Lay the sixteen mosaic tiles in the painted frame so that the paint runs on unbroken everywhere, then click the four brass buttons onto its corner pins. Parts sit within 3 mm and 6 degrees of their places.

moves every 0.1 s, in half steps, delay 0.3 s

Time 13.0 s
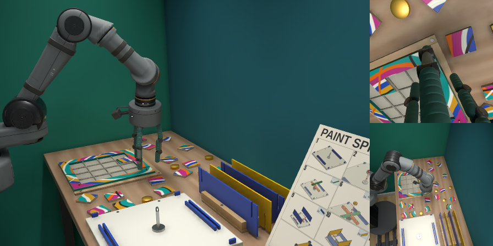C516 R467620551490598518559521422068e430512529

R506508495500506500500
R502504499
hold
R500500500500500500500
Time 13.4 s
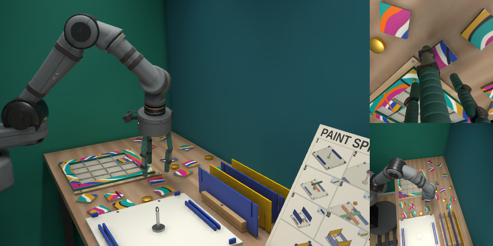C516 R472623545490597522539524411068e434514525

hold
R500500500
hold
R499510502
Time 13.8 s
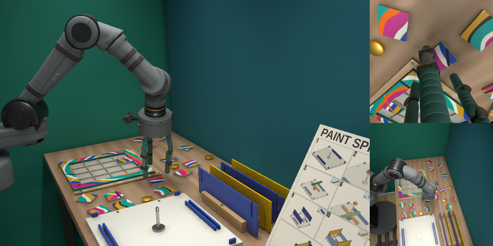C516 R472624545490597522539524411068e434515525

R499520502500498500500
R500522500
R500520500
R500514500
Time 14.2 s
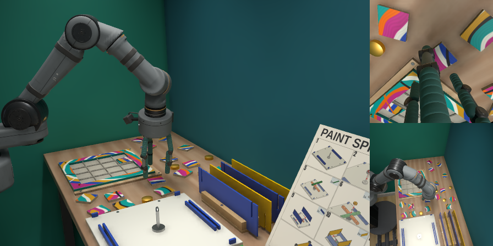C516 R472625545490597522539524411068e434515525

R500508500
hold
hold
R500500500500500500487
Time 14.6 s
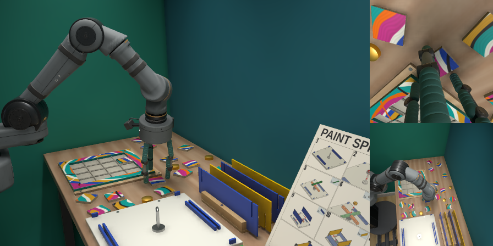C516 R472629545490597522540524411068e436517526

hold
hold
hold
hold
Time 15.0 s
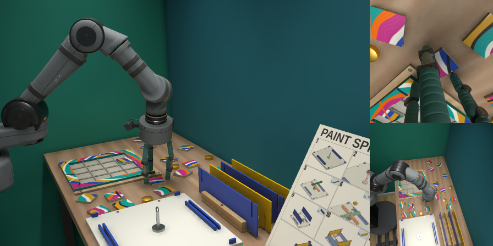C516 R472629545490597522540524411066e437517526

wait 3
R500494500
R500486500
R498478501500494500500
R493474502500486500500
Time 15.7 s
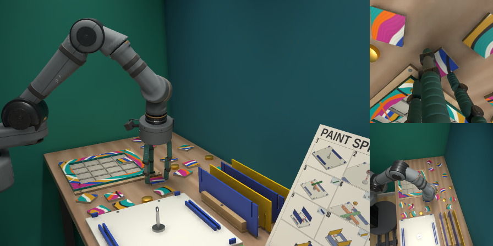C516 R472629545490597522540524411057e437517526

R484468504500468500500
R475466505500448500500
R469474505500430500500
R465488504500418500500
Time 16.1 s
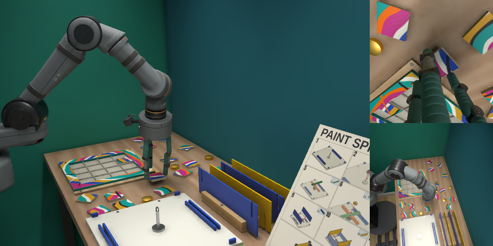C516 R472625545489597521544524413057e435515526

R465496506500414500500e493502529
R465498504500414500500
R465498504499414502500
R468498503499414502500
